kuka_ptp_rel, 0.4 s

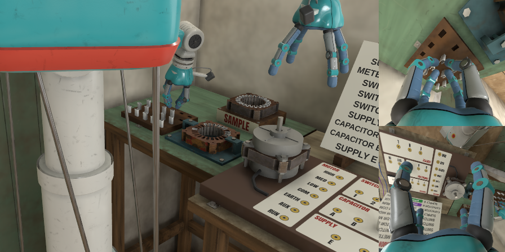R joints 82 22 -80 88 84 -82 -8, 419 -6 322, 0 0 -100, 0 100 0, 126, tips 0 -73 123, 72 0 123, 0 72 123, -72 0 123. L joints 3 18 17 81 5 -91 102, 314 521 64, -10 18 -98, 49 -84 -21, 19, tips 0 16 123, 17 0 123, 0 -16 123, -17 0 123. Torso joints 681. Base. Camera -24 -689 534, 28 87 -40, 96 -28 6

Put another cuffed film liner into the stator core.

R: PTP_REL {A1 -0.01, A2 0.05, A3 0.00, A4 0.07, A5 -0.01, A6 0.01, A7 0.03}
L: PTP_REL {A1 0.45, A2 -0.38, A3 -0.30, A4 -4.53, A5 -0.59, A6 4.76, A7 -0.29}
L: GRIP(18.9)
